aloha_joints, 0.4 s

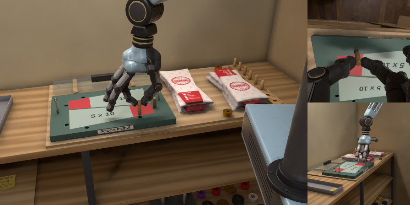R joints -30 38 24 111 -18 32 -42, 456 486 95, -3 9 -100, -29 95 9, 7, tips 0 -17 175, 30 94 176, 0 13 177, -30 96 176. Torso joints 570. Camera -432 396 582, 87 4 -49, 4 -100 -1
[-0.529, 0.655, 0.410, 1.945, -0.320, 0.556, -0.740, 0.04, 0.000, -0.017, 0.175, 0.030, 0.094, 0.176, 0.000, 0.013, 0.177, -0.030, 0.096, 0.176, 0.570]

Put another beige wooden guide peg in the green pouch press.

[-0.531, 0.667, 0.404, 1.947, -0.327, 0.542, -0.739, 0.00, 0.000, 0.005, 0.165, 0.030, 0.095, 0.176, 0.000, -0.018, 0.161, -0.030, 0.096, 0.175, 0.570]
